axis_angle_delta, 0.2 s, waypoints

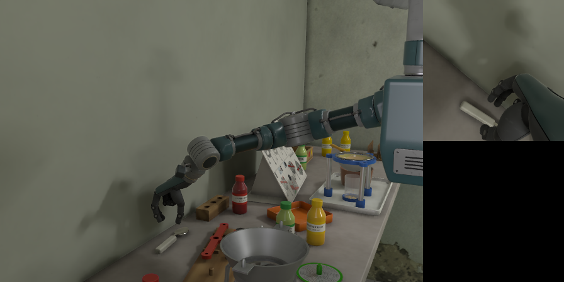R 660 91 88, -1 0 -100, 100 10 -1, 39, tips 15 19 124, 23 73 125, 6 72 125, -10 40 66, -21 39 59. Base. Camera 14 1013 540, 47 -86 -20, -88 -48 -1

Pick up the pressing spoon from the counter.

position: 0.3 0.1 -0.7; rotation: 0.16 -0.34 -0.93 0.3; gripper: 3.1; thumb: 0.1 0.3 -0.1; index: 0.0 -0.3 0.0; middle: 0.0 -0.3 -0.1; ring: 0.0 0.0 0.0; little: 0.0 0.0 0.0
base: 0.0 0.0 0.0
